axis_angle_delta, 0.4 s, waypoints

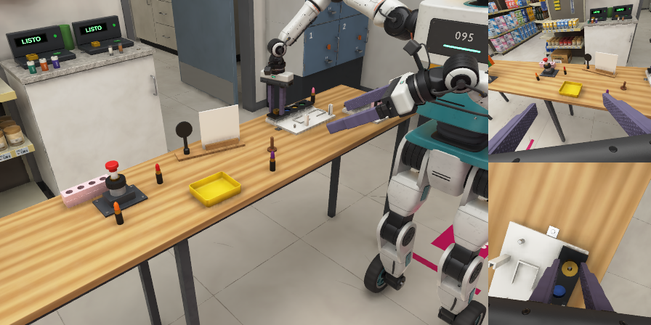R 216 -650 852, 0 0 -100, 23 -97 0, 38. L 574 -57 1130, 32 -80 -50, -93 -37 0, 128. Base. Camera 1302 479 1531, -54 -67 -51, -77 64 -4

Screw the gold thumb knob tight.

right position: 0.0 0.0 -0.1; rotation: 0.00 0.00 1.00 50.4
left position: 0.0 0.0 0.0
base: 0.0 0.0 0.0
